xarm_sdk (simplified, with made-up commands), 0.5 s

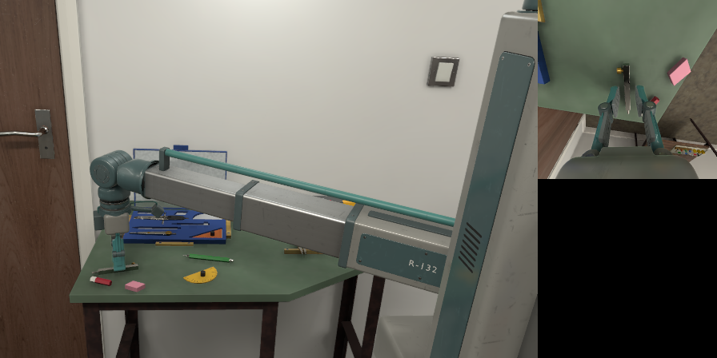R 437 745 30, 0 0 -100, -96 -27 0, 25. Camera -549 519 630, 93 -11 -36, -9 -99 6
arm.set_servo_cartesian([437.2, 744.7, 29.8, -180.0, -0.2, -74.5])
arm.set_gripper_position(225)

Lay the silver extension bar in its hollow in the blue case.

arm.set_servo_cartesian([437.2, 744.8, 21.4, -179.9, -0.1, -74.5])
arm.set_gripper_position(66)
